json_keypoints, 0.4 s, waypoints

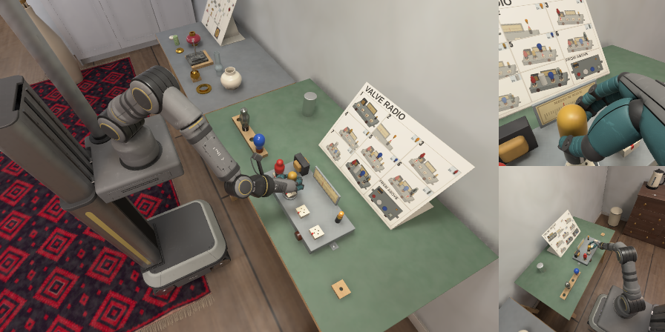R 504 -328 140, 59 49 -64, 63 -78 0, 24, tips 13 20 104, 20 56 105, 6 57 105. Base. Camera 220 -697 835, 21 55 -81, 91 -42 -5
{"arm": {"points": [432.4, -386.0, 216.8, 489.9, -310.6, 140.0, 517.6, -344.6, 139.9], "thumb": [12.8, 19.9, 104.4], "index": [20.1, 56.1, 105.1], "middle": [5.5, 56.5, 105.0]}, "base": [0.0, 0.0, 0.000]}

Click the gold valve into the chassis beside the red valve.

{"arm": {"points": [432.7, -387.8, 207.7, 494.4, -318.4, 130.4, 512.9, -340.7, 130.6], "thumb": [14.0, 36.9, 100.1], "index": [19.0, 48.0, 103.1], "middle": [5.4, 48.4, 102.7]}}
